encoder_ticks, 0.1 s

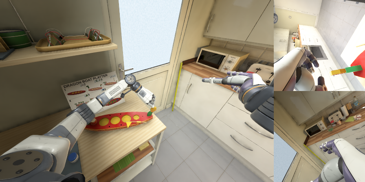R joints 90 48 -69 137 -149 91 -27, 539 -111 489, 70 63 -33, 67 -75 1, 96, tips 15 -12 123, 21 106 124, 4 106 125, -13 107 122, -28 104 102. L joints 51 34 -40 77 99 -79 -115, 618 141 181, 49 -39 -78, 60 80 -2, 14, tips 17 -26 106, 17 -67 107, 6 -43 74, -10 -40 66, -21 -39 60. Torso joints 808. Base. Head 24 38. Camera 129 35 673, 72 32 -62, 40 -91 0
3066,2599,1266,3602,348,3082,1737,96,15,-12,123,21,106,124,4,106,125,-13,107,122,-28,104,102,2625,2440,1588,2925,3180,1152,736,14,17,-26,106,17,-67,107,6,-43,74,-10,-40,66,-21,-39,60,808,0,0,2048,2319,2480

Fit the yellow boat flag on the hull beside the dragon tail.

3067,2598,1265,3601,348,3083,1737,96,15,-12,123,21,106,124,4,106,125,-13,107,122,-28,104,102,2589,2484,1596,2921,3249,1080,586,14,17,-27,106,17,-67,107,6,-43,75,-10,-40,66,-21,-39,60,808,0,0,2048,2319,2480
